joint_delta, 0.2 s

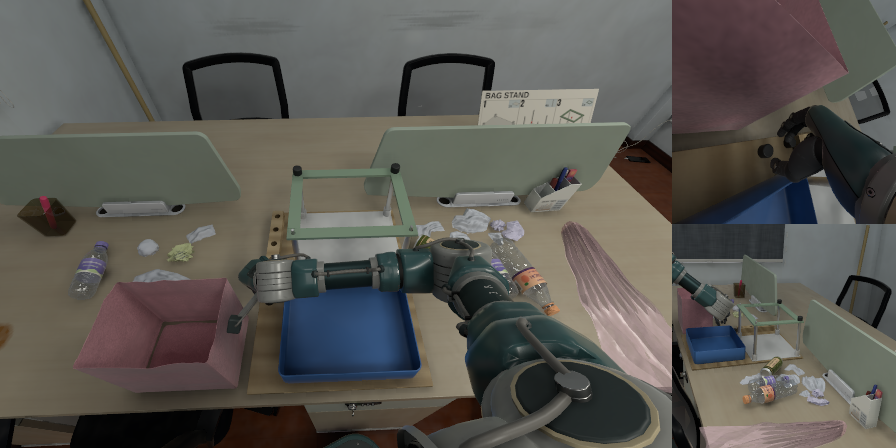R joints 46 33 -77 105 18 -66 46, 507 -9 822, 9 -15 -98, 88 48 1, 35, tips 15 22 124, 24 72 125, 6 71 125, -10 40 66, -21 39 60. Torso joints 751. Base. Head -24 49. Camera 125 -35 1469, 60 -27 -76, -41 -91 0

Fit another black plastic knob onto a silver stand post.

R488493497472487524500501t500500500i500501501m500500500r500500500l500500500 B500500500
